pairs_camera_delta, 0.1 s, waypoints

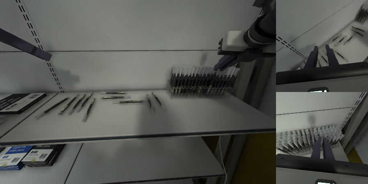R 349 -105 393, 25 21 95, 94 18 -28, 9. L -318 -124 309, 39 25 89, 86 26 -45, 30. Base. Head 13 31. Camera 1367, 0 -86 -51

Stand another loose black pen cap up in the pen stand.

R: position x=-1 y=+1 z=+1 rotation rx=+0.0 ry=+0.1 rz=-0.1 grip=-9 | L: position x=+0 y=+0 z=+0 | base forward=+0 left=+0 turn_left=+0.0 | head pan=-0.2 tilt=-0.1
